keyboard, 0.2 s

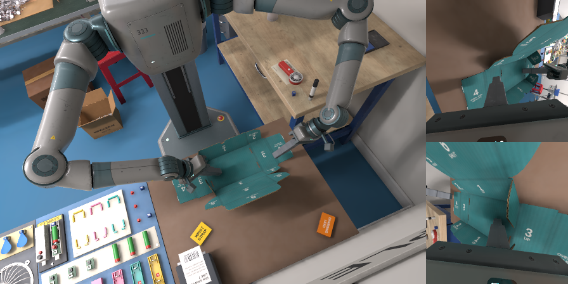R -100 982 378, 58 78 22, -73 62 -29, 0. L 137 945 425, -67 73 -17, -65 -68 -34, 0. Base. Camera 999, -11 88 46, 99 12 0

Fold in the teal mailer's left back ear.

L> d19 f8 s34 i5 j3
